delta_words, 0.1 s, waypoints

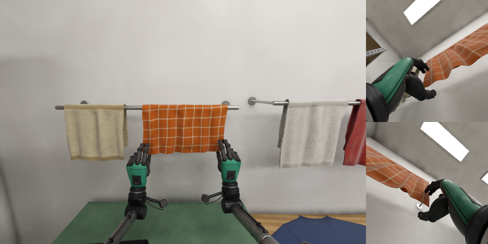R 159 223 597, -9 -54 84, 4 -84 -53, 59, tips 15 10 125, 24 84 126, 6 84 125, -10 40 66, -21 39 60. L -150 235 584, 7 -53 85, 4 85 53, 60, tips 15 -9 124, 24 -84 125, 6 -84 125, -10 -40 66, -21 -39 60. Base. Head 0 9. Camera 1471, 0 18 98, 100 0 0

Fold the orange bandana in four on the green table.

R left 1 up 1 away 3 tipaway 0 open 1t500500500i500500500r500500500l500499500 L right 1 up 2 away 1 tipaway 0t500501500i500500500m500500500r500500499l500500500 B500500500 E500502
